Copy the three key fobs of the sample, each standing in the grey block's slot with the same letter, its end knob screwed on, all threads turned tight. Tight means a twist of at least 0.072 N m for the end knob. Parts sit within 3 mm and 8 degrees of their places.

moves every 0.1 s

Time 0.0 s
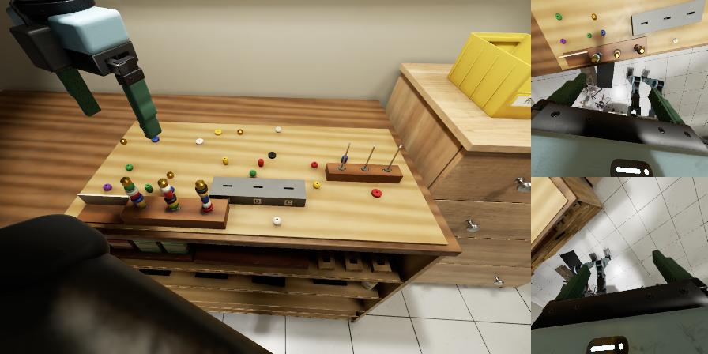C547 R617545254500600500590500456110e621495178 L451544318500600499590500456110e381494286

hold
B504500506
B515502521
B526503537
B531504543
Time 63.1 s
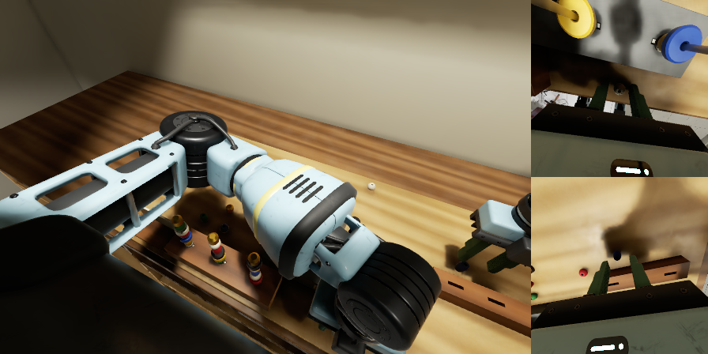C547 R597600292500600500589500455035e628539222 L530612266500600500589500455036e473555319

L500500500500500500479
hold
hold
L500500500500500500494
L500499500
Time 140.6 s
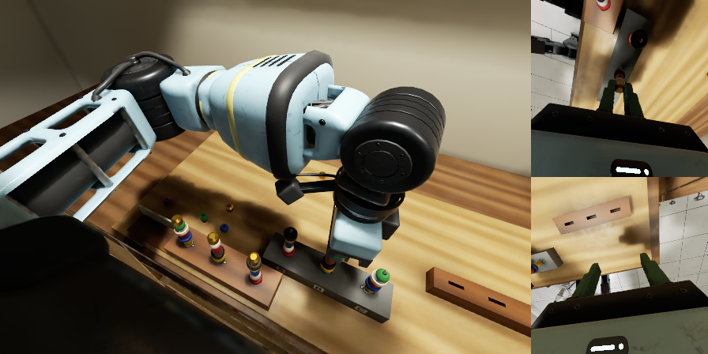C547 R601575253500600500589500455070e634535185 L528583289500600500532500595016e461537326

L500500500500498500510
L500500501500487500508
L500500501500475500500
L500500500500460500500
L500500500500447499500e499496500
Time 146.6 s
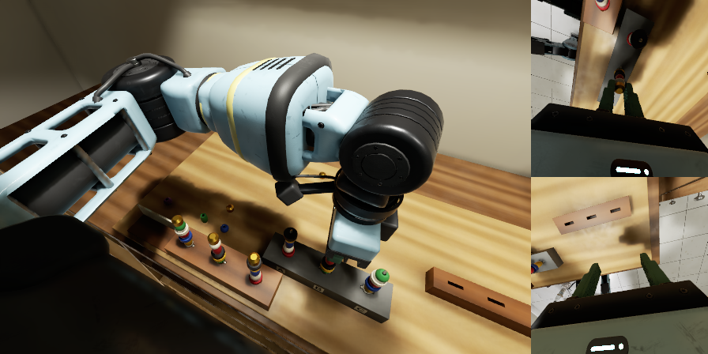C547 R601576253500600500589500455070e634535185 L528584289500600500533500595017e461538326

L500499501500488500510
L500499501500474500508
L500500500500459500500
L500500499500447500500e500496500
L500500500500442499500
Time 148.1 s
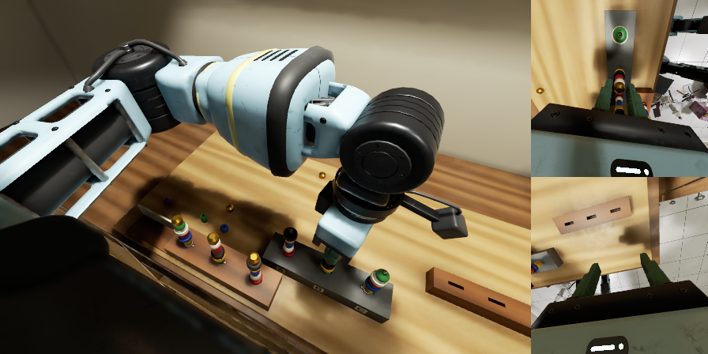C547 R600575253500600500589500455070e634535185 L528583289500600500445500416025e460533326

L500500500500440500500
L500499500500441499500e498494500
L500500500500441499500
L500500500500441500500
L500501500499441500500e501495499
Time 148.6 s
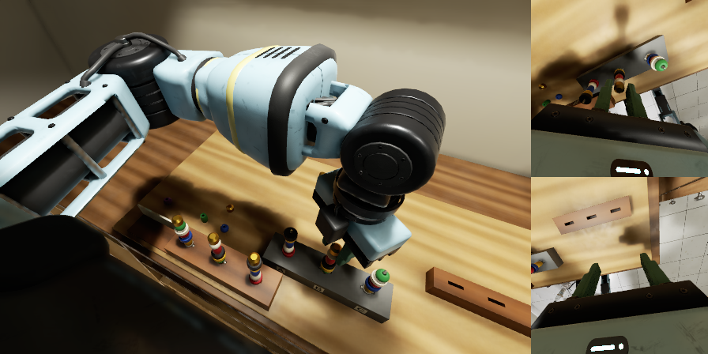C547 R601576253500600500589500455070e635535185 L528584289500600500541500409025e460532325

L500500500500440499500
L500500500500440499500
L500500500500441499500
L500500500499441500500e498493500
L500500500499441500500
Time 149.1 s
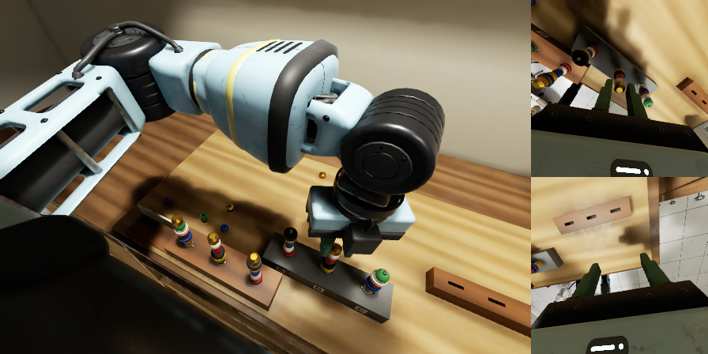C547 R600576253500600500589500455070e634535185 L528584289500600500600500507025e460529325

L500500500500443499500
L500500500500453499500
L500500500500468500475
L500500500500494500500
L500500500500519500500e500500500
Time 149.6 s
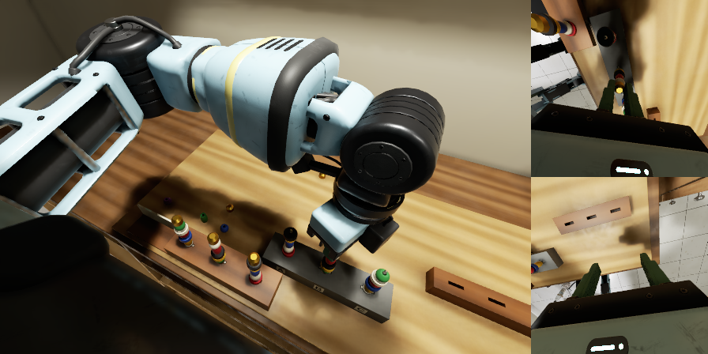C547 R600575253500600500589500455070e634535185 L528584289500600500583500555017e460527325

L500500500500540500500
L500500500500553501500
L500500500500559501500e502505500
L500500500500560500500
L500500500501559500500e501504500
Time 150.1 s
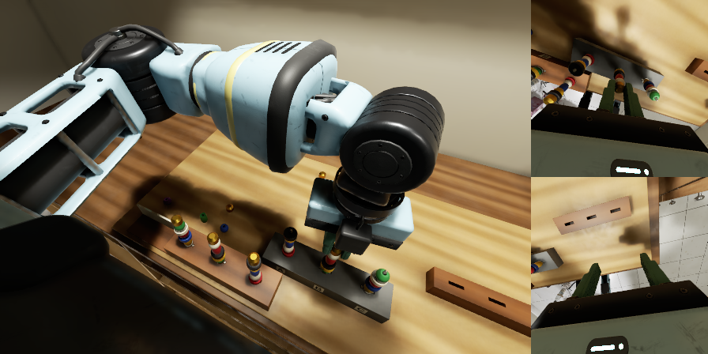C547 R600575253500600500589500455070e634535185 L528584289500600500591500459017e460530325

L500500500501559500500
L500500500501559501500e501502500
L500500501500559501500
L500500501500560501500
L500500501501560500500e501504500
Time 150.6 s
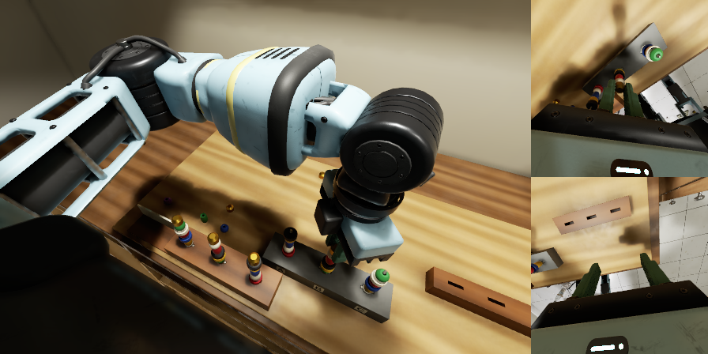C547 R601576253500600500590500455070e634535185 L528584289500600499515499401017e460533326

L500500500501559500500
L500500500501559500500
L500500501501560500500e500501500
L500500501501560500500
L500500500501559500500
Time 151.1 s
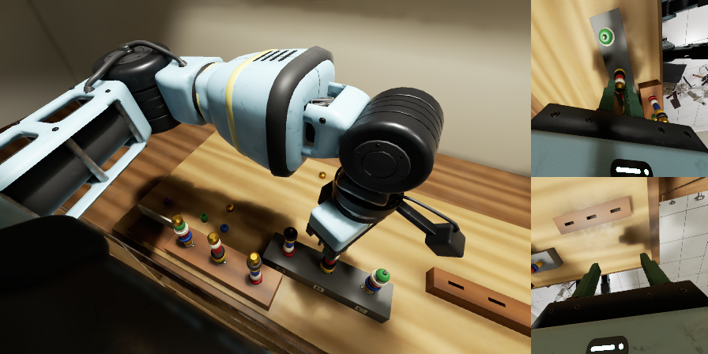C547 R601575253500600500589500455070e634535185 L528584289500600500412500452017e460534326

L500500500501559500500
L500500500500559500500e500502500
L500499500500559500500
L500499500501560500500
L500500500501560500500e500501500
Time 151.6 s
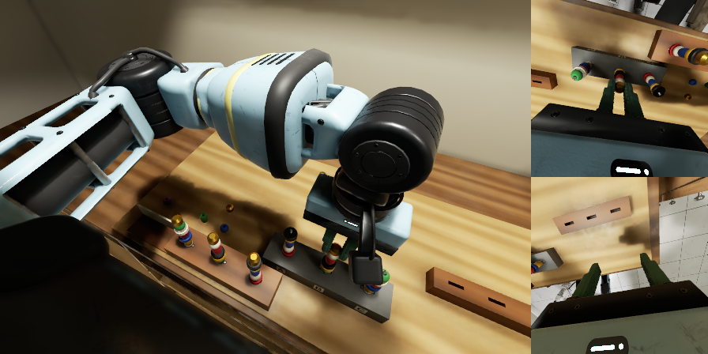C547 R600575253500600500589500455070e634535185 L528584289500600500412500547017e460536326

L500500500500559501500
L500500500500559501500
L500500500501559500500
L500500500501557500500e500500500
L500500501500547501500
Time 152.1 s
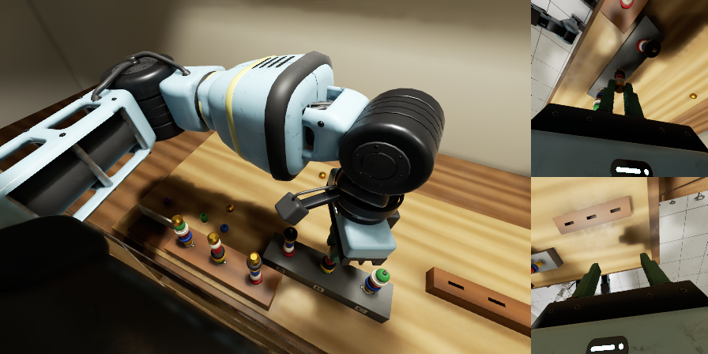C547 R601576253500600500589500455070e634535185 L528584289500600500510500599017e461537326

L500500501500534501500
L500500501500518500500
hold
L500500500501501500500
hold
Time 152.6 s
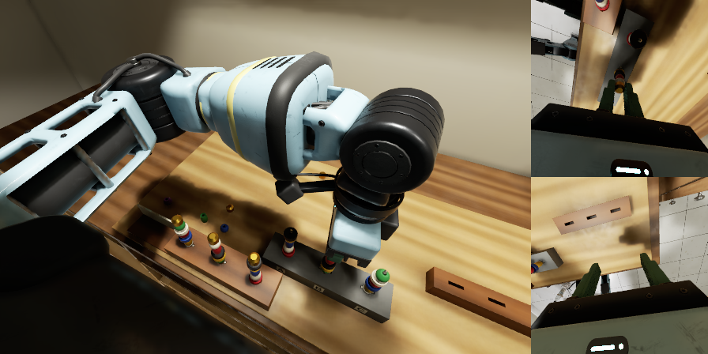C547 R601576253500600500589500455070e634535185 L528584289500600500533500594017e461538326

L500500500501498500510
L500500501500488500508
L500500500500476500500
L500500500500461499500
L500500500500449499500e499496500
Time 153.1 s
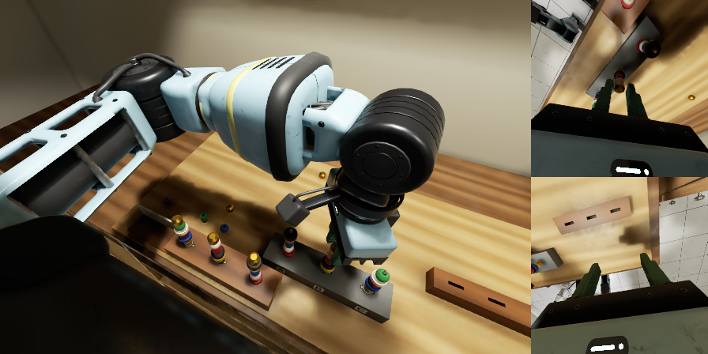C547 R600576253500600500589500455070e634535185 L528584289500600500499500600025e461538326

L500500500500444500500
L500500500500443500500
L500501500500443500500e498497501
L500500500500443499500
L500500500500443499500
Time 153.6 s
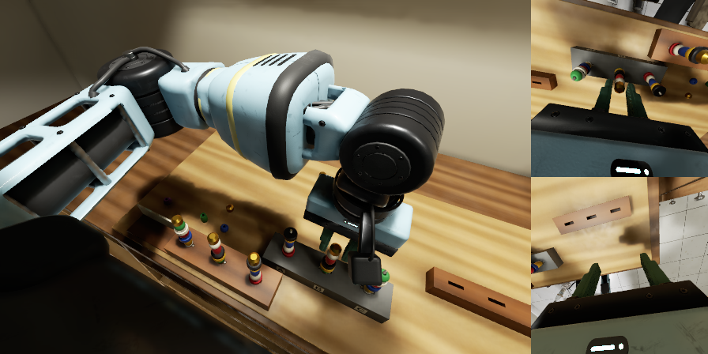C547 R600576253500600500589500455070e634535185 L528584289500600500408500539025e461536326

L500500500499443499500e499496500
L500500500499443500500
L500499500500443500500
L500500499500443500500
L500500500500443500500e499495500
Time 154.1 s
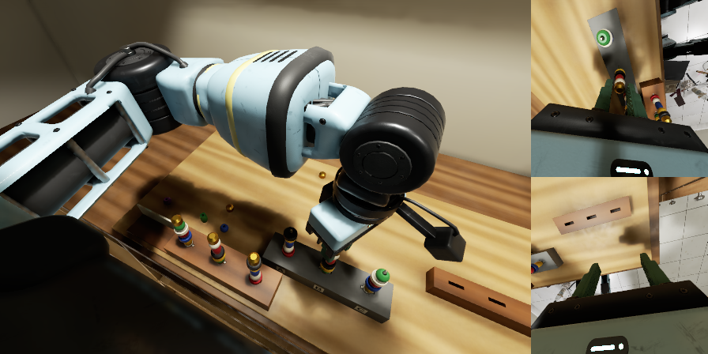C547 R600575253500600500589500455070e634535185 L528584289500600500415500447025e461534326

L500500500500443500500
L500500500500443499500
L500501500499443499500
L500500500499443499500e499496500
L500500500500443500500
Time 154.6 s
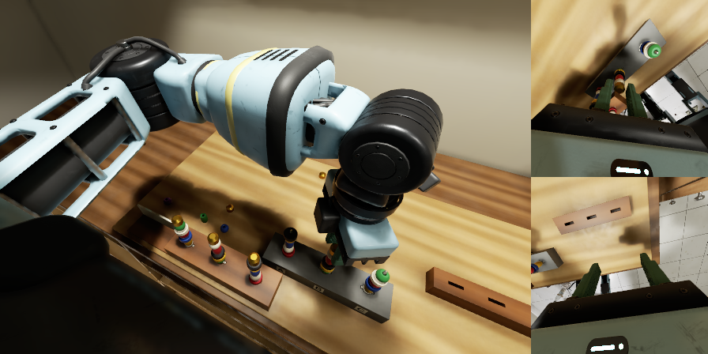C547 R601576253500600500590500455070e634535185 L528584289500600500506500400025e460533326

L500499500500445500500
L500500500500455500500e499495500
L500500500500469500475
L500500500500494500500
L500500500500518500500
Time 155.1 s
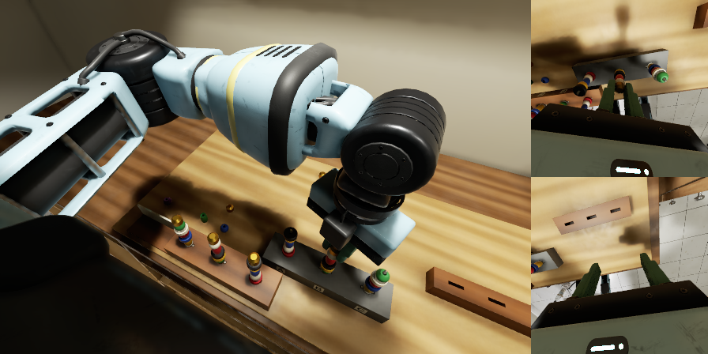C547 R601575253500600500589500455070e634535185 L528584289500600500565501424017e460531325

L500500500500537500500
L500500500500548500500e500502500
L500500500500553500500
L500500500500554501500
L500500500500555501500
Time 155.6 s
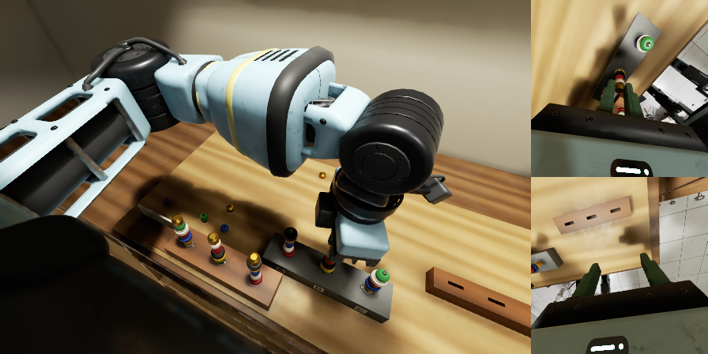C547 R601576253500600500589500455070e634535185 L528584289500600500475500403017e460533326

L500500500500555501500e501503500
L500500500500554500500
L500500500500554500500
L500500500501554500500e500501500
L500500500501553500500
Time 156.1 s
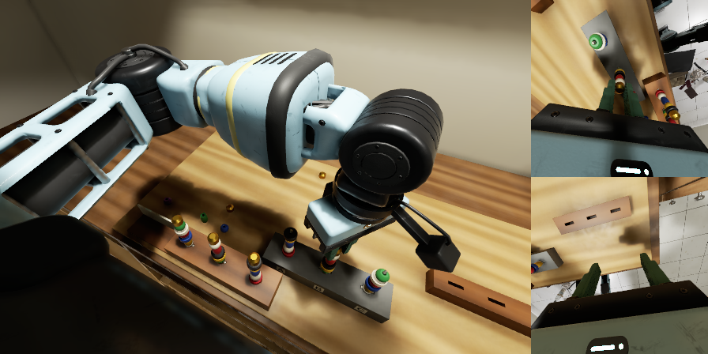C547 R601576253500600500589500455070e634535185 L528584289500600500405500470017e460535326

L500500500501547501500
L500500500500540501500
L500500500500531500500
L500500500500524500500
L500500500500521500500e500499500
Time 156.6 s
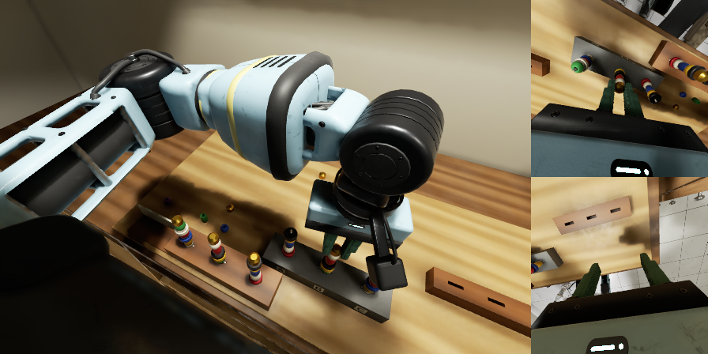C547 R601576253500600500589500455070e634535185 L528584289500600500405500532017e461537326

L500500500500521500500
L500500500500521500500
L500500500500521500500
L500500500500521500500
L500500500501521500500
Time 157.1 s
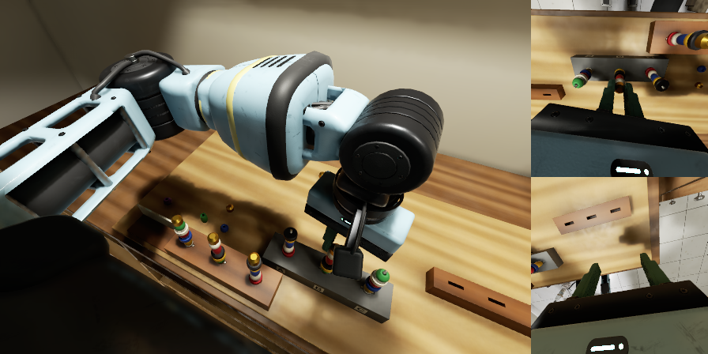C547 R601576253500600500589500455070e634535185 L528584289500600500425500566017e461537326

L500500500501521500500
L500500501500521500500e499496500
L500499501500521500500
L500500500500520500500
L500500500500516500500
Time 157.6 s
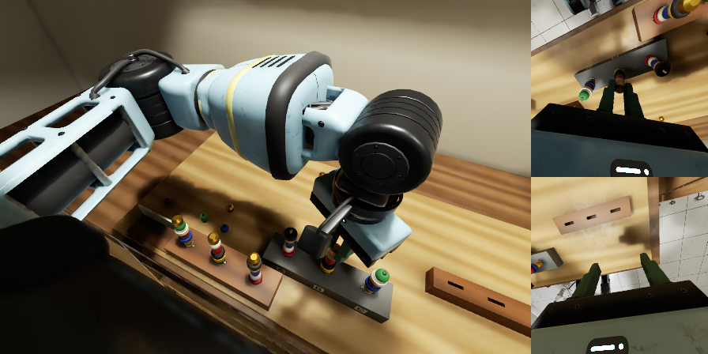C547 R601576253500600500589500455070e634535185 L528584289500600500455500589017e461537326

L500500500500511501500
L500500500500507500500
L500500500501507500500
L500500500500507500500
L500500500500507500500
